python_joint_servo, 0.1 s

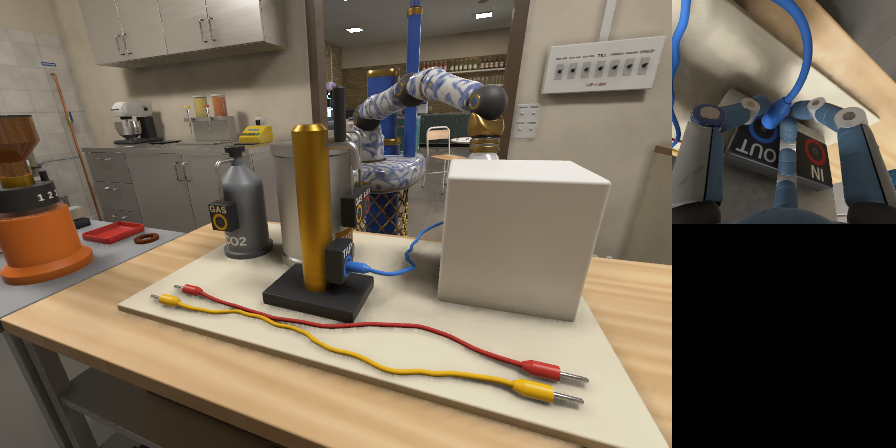R joints -44 70 -7 34 0 66 -55, 597 440 868, 20 3 -98, -12 99 1, 17, tips 0 -25 146, 14 10 143, -3 7 139. Torso joints 519. Base. Camera 1319 429 1114, -85 -40 -34, -41 91 -4
arm.servo_j([-0.763, 1.226, -0.123, 0.600, 0.003, 1.146, -0.961])
arm.gripper.move(0.017)
arm.move_thumb(0.000, -0.025, 0.146)
arm.move_index(0.014, 0.010, 0.143)
arm.move_middle(-0.003, 0.007, 0.139)
torso.move(0.519)
base.move(0.000, 0.000, 0.000)

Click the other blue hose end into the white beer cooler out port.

arm.servo_j([-0.841, 1.090, -0.186, 0.904, -0.044, 0.903, -0.867])
arm.gripper.move(0.019)
arm.move_thumb(0.000, -0.024, 0.146)
arm.move_index(0.013, 0.009, 0.143)
arm.move_middle(-0.008, 0.009, 0.142)
